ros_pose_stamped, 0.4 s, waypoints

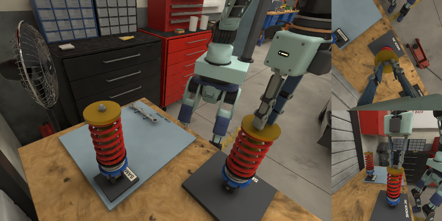R 607 238 320, 0 0 -100, -82 58 1, 29. Base. Camera 993 166 552, -73 -35 -59, -47 88 5
pose: {position: {x: 0.6071, y: 0.2384, z: 0.3200}, orientation: {x: 0.459, y: -0.889, z: -0.003, w: 0.001}}
gripper: {position: 0.0285}
base: {forward: 0.0000, left: 0.0000, turn_left: 0.000}

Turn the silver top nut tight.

pose: {position: {x: 0.6053, y: 0.2390, z: 0.3197}, orientation: {x: 0.802, y: -0.597, z: -0.005, w: -0.002}}
